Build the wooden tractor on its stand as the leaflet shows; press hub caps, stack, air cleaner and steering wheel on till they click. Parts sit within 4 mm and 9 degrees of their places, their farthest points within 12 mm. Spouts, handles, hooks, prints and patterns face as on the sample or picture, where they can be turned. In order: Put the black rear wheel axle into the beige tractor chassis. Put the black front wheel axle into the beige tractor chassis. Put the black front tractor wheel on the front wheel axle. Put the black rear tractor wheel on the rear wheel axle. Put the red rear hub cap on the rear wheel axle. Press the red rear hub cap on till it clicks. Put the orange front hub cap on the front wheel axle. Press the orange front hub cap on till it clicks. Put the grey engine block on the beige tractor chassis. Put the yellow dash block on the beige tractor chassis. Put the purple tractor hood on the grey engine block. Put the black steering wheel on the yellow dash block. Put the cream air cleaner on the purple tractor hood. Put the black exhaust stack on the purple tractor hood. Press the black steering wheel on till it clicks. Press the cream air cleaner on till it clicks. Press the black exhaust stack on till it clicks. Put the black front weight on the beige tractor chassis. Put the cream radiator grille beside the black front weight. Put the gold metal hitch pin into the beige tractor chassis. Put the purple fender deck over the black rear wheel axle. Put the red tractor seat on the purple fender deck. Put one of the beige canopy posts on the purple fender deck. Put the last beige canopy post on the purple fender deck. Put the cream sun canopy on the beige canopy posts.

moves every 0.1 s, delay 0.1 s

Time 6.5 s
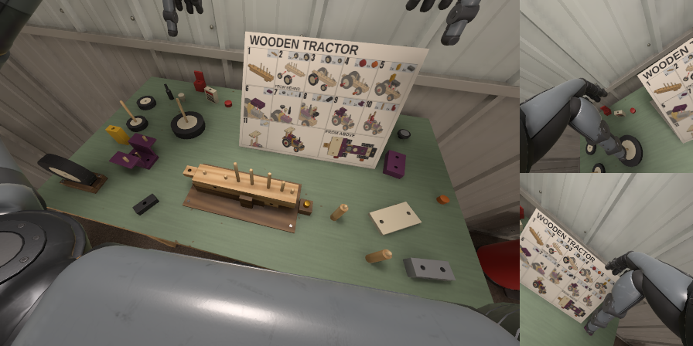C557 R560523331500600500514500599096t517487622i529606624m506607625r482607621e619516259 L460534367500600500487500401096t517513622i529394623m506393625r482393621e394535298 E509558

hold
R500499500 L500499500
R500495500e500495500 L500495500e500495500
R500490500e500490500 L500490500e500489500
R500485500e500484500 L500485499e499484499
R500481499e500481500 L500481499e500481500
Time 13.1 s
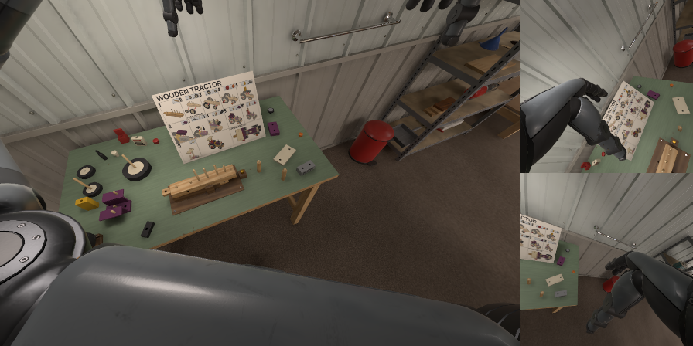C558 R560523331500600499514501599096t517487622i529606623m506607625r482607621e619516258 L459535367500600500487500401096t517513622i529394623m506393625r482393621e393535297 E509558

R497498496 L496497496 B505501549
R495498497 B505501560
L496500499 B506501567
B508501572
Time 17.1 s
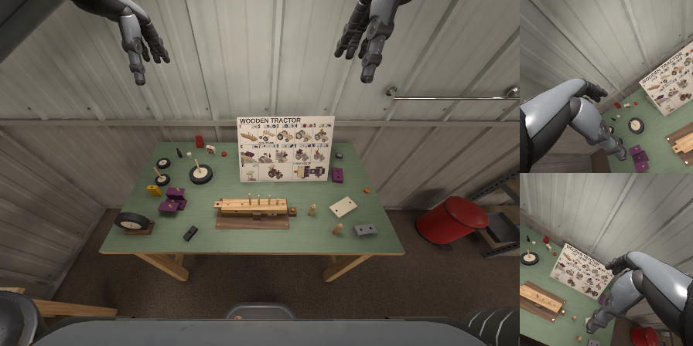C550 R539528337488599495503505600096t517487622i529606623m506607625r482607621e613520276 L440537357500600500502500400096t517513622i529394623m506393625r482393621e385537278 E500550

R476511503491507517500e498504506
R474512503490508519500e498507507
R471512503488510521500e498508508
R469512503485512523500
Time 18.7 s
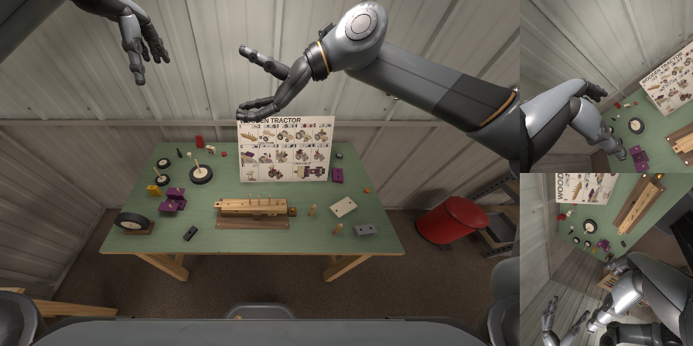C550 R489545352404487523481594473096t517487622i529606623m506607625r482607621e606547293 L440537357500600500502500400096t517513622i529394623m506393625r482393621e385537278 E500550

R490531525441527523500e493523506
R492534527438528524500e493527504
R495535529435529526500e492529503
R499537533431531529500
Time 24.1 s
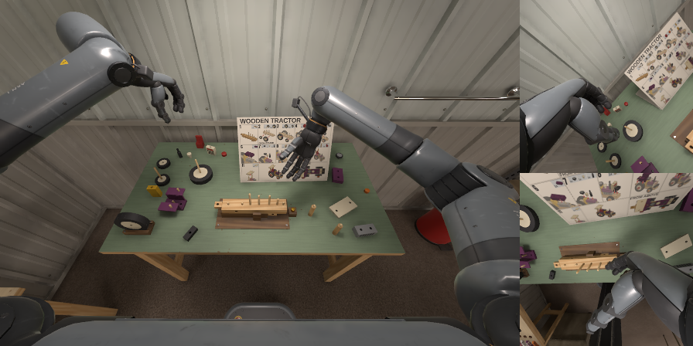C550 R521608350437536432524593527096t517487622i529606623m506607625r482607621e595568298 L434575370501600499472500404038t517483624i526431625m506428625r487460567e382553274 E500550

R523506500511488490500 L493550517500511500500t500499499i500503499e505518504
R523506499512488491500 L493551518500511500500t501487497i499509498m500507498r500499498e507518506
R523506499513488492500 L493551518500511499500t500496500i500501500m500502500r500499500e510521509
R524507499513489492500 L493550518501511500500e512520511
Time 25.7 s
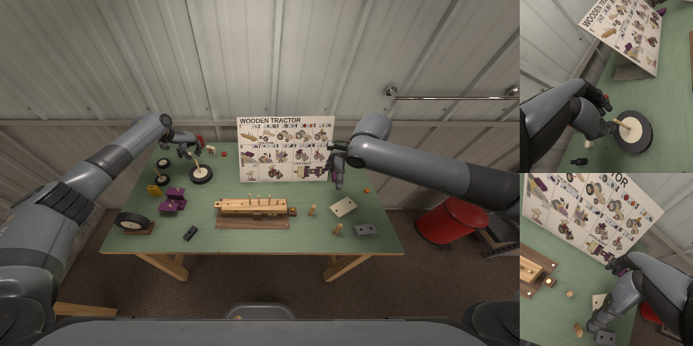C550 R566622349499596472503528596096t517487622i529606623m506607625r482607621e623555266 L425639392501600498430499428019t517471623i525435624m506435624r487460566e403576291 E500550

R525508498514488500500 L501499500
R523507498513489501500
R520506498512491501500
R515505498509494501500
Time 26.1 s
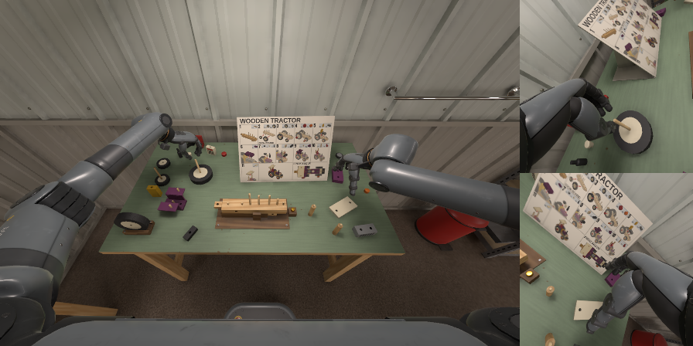C550 R576626349501600493487507599096t517487622i529606623m506607625r482607621e627548255 L425639392501600498430499428019t517471623i525435624m506435624r487460566e402576290 E500550

R509503498505496501500
R504501499502498501500
R502501500
hold
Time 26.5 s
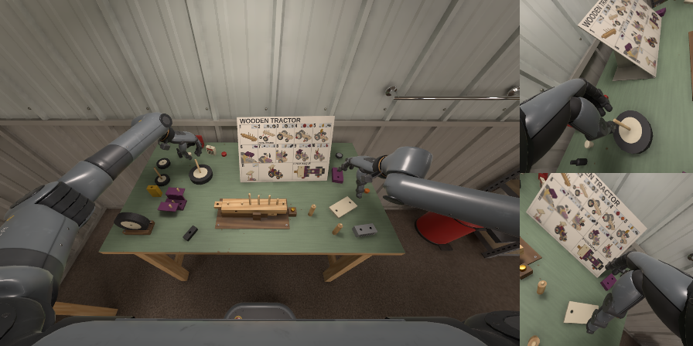C550 R579627349500600499481501598096t517487622i529606623m506607625r482607621e627546252 L425639392501600498430499428019t517471623i525435624m506435624r487460566e402576291 E500550

R500500500
hold
hold
L499502500
L499504499
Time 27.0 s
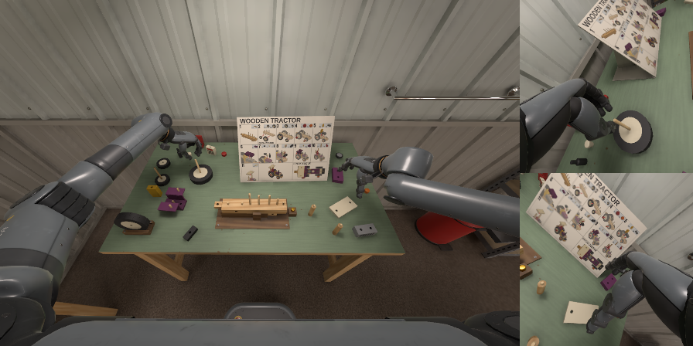C550 R579627349500600499482501598096t517487622i529606623m506607625r482607621e627546252 L425639392501600498430499428019t517471623i525435624m506435624r487460566e402576290 E500550

L500508499
L500511499t500498500i500501500m500502500
L500515499499501501500i500500501m500501500
L500516499t501494499i500502500m500503499r500499498
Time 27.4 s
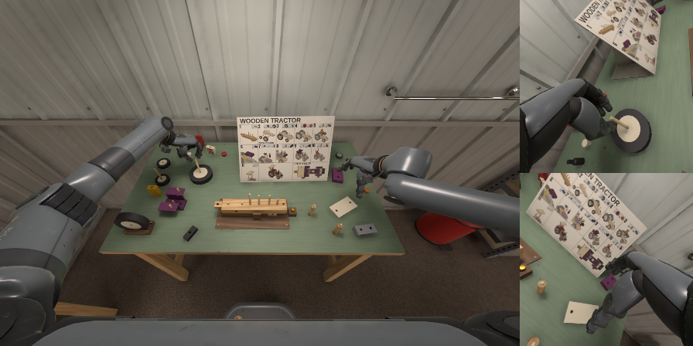C550 R579627349500600499482501598096t517487622i529606623m506607625r482607621e627546252 L425643392501600498430499428018t517470623i525436624m506436624r487460566e403577291 E500550

L500513500500500500500t500501500i500499500m500500501r500499500
L500508500t500497499i500502499m500502499
L499503500t500501500i500501500m500501500
L500501500t500498500
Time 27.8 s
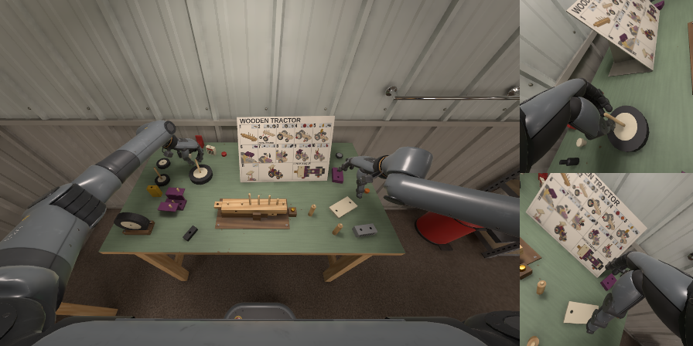C550 R579627349500600499482501598096t517487622i529606623m506607625r482607621e627546252 L425648392501600498430499429014t517467623i525437624m506438624r487459566e406579291 E500550

Lt501495499i500503499m500502499r500500498
Lt500501501i500501500m500501500r500500501
Lt500499501i500503501m500503501
Lt500499501m500503501
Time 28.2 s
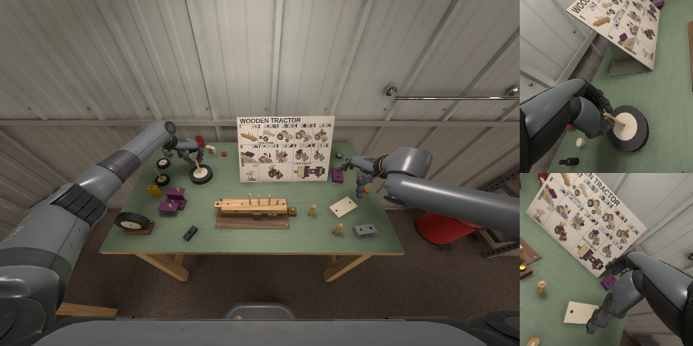C550 R579627349500600499482501598096t517487622i529606623m506607625r482607621e627546252 L425648392501600498430499429011t517466623i525439624m506439624r487459566e406579292 E500550

Lt500496500i500505500m500504500
Lt500496500i499507499m500505500
Lt500496500i499506500m500505500
Lt500498500i500501500m500505500
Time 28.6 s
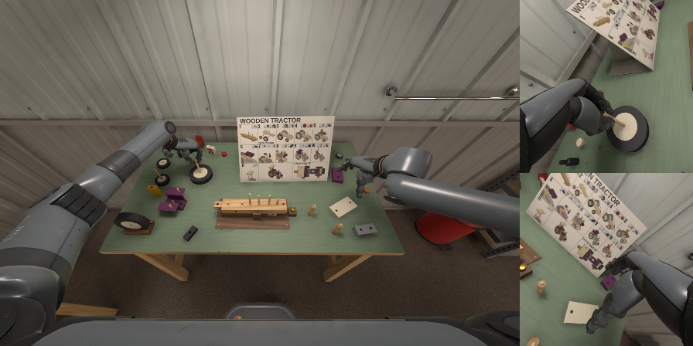C550 R579627349500600499482501598096t517487622i529606623m506607625r482607621e627546252 L425648392501600498430499429002t517463624i524444625m506445625r487459567e406579292 E500550

Lt500497499i500502499m500500499r500500499
Lt501493498i500504498m500501499r500500498
Lt501490496i500506497m500502498r500500497
Lr500500497
Lt502491497i499507498m500503499r500500497
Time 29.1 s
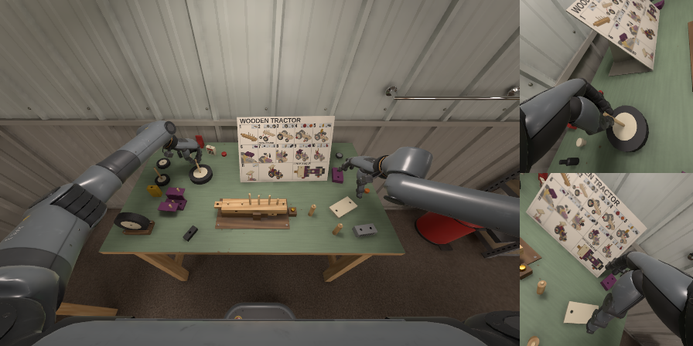C550 R579627349500600499482501598096t517487622i529606623m506607625r482607621e627546252 L425648392501600498430499429000t516460623i524445624m506448623r487459565e406579292 E500550

R499500500t500502501i500498501m500497500r500497500 Lr500500497
R496499500499501500500t500508502i499492501m500492500r501492500 L500497499t501495499i500505499m500501500r500500497
R490498501496504499500t500511501i499489501m500488500r501488500 L500494499r500500497
R481496502492507499500t500511501i499488500m500488500r501488500 L500489499
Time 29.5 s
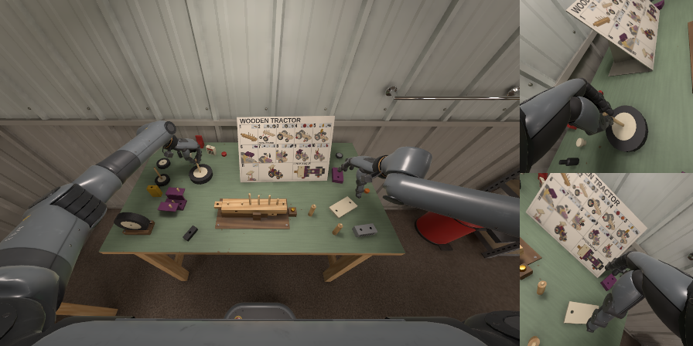C550 R578627349500600498483502599091t517493623i528600625m506601625r483601621e627548254 L425647392501600498430499429000t516460623i524445625m506449623r487459561e405579291 E500550

R472494502488509499500t500512500i499489500m500488500r501488500e493515528 L502485496500502500500t501494498r500499497
R468493502486511499500t500511500i499488500m500488500r501488500 L507478487500505500500
R467493503485511499500t500511500i499490500m500489500r501490500 L513473478500509500500t501493498i500505498
R466493502485511500500t500504500i500495500m500495500r500495500 L518468469500512500500t501492498i499506498m500502499r500499499e474489482
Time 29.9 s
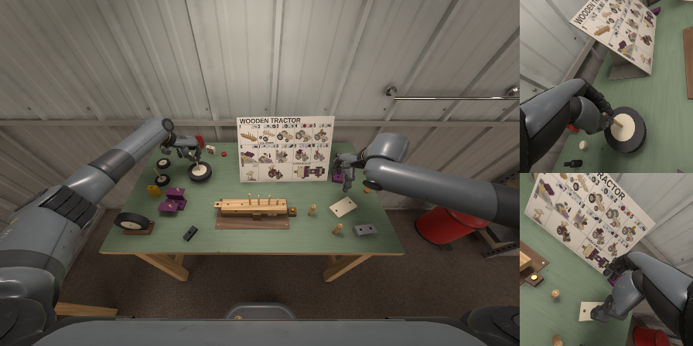C550 R567625349500598480497520598061t517507624i527584625m506585625r484585621e623556266 L427640388500600498427499432000t516460623i524445625m506448623r487458558e399577286 E500550

R466493501485511501500t500503500i500497500m500497500r500497500 L522465463500515500500t502491497
R467493501485512502500t500499500i500499500m500499500 L523464461500516499500
R468493501486512502500t500504500i500497500m500498500 L523465462499516499500i499507498m500503499
R468493502486511503500t500501500i500499500m500499500 L523465462499516500500
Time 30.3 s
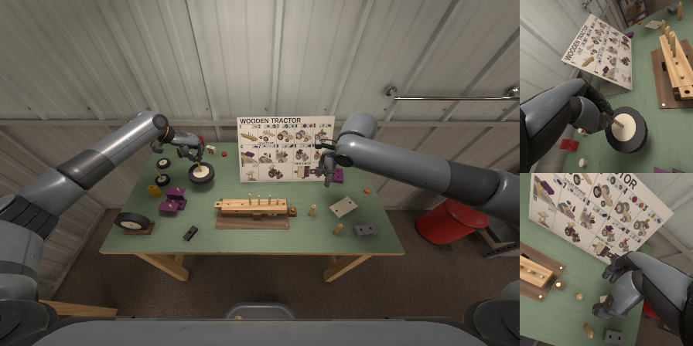C550 R554622349495592462511539592053t517511624i527580625m506581625r484581621e617561278 L435627376500600499415499447000t517459623i524445625m506448623r486457557e391573280 E500550

R468494502486511503500t500502500i500499500m500499500 L523464462499516500500
R468494502486511504500i500501500 L523465461499516499500
R468495502486511505500 L523465461499516499500
R468496502486512506500 L523464461499516499500e492484494
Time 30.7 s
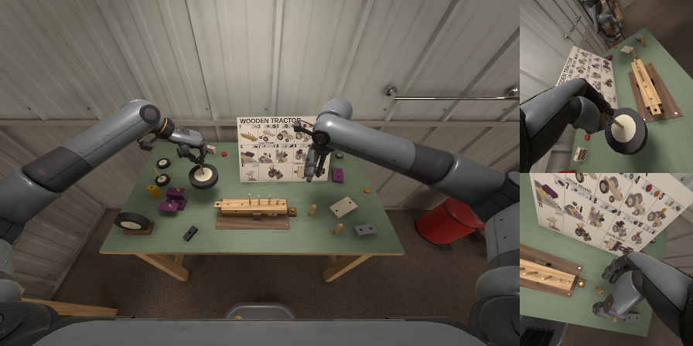C550 R538618349481580443525560576050t517513624i527579625m506580625r484580621e603565292 L446611357500600499404499471000t517459623i524446625m506449623r486457557e384567273 E500550

R468497501486512506500 L523464462499516500500
R469498501487511506500 L521468466500514500500
R469499501488511507500 L518472471500512499500
R469500501488512508500 L513480479499509499500
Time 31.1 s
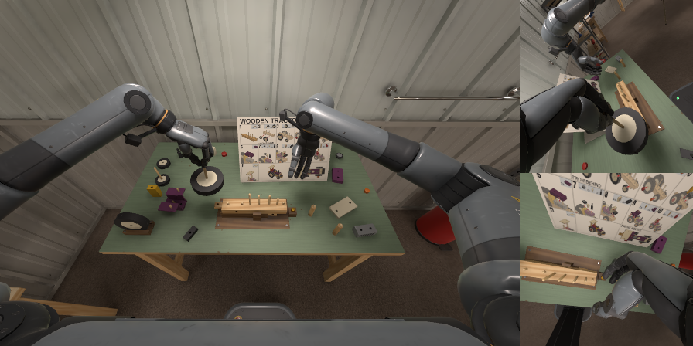C550 R523617349464565433530576557050t517513624i527580625m506580625r484580621e593569299 L456597342499600499400499492000t517459623i524446625m506449623r486457557e382561272 E500550

R468502500488512508500 L508487487499506500500
R468502500488511509500e483506508 L504494495
R469502500488511509500e484507506
R469502500489512510500 L500499500
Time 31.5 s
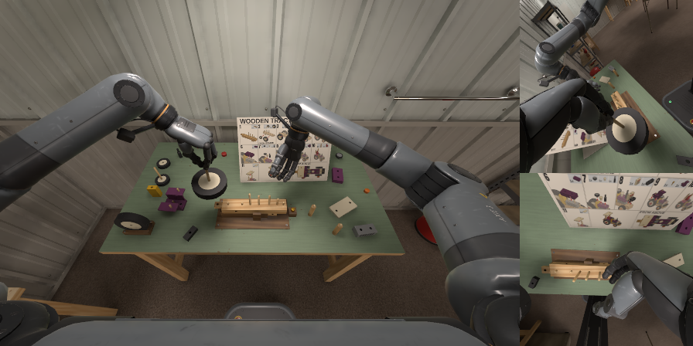C550 R509617349446546430528589537050t517513624i527580625m506580625r484580621e585572302 L459593338499600498400499499000t517459623i524446625m506450623r486457557e382560272 E500550

R468502500490512510500
R469502499490512511500
R469502499490512511500
R469502500491512511500
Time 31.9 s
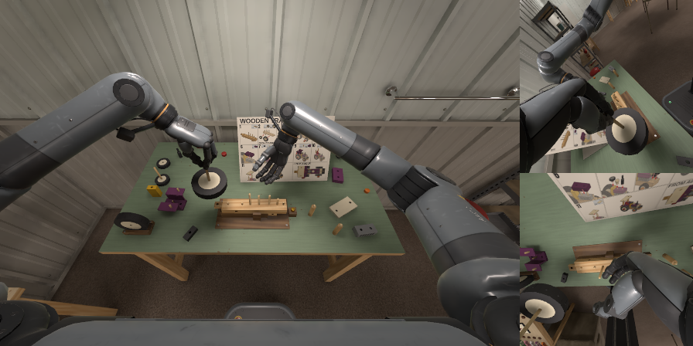C550 R495617349428526435519597517050t517513624i527580625m506580625r484580621e580578302 L459592338499600498400499499000t517459623i524446625m506450623r486457557e382560272 E500550

R469503499491511512500
R472502499492510511500
R476502499494509509500
R483500499496507507500
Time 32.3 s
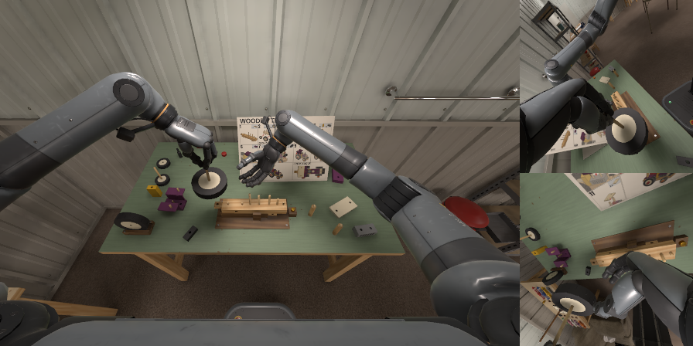C550 R482617349417505445505600503050t517513624i527580625m506580625r484580621e575584300 L459593338499600498400499499000t517459623i524446625m506450623r486457557e382560272 E500550

R490501499498504504500
R496500500499502502500
R499500500
hold
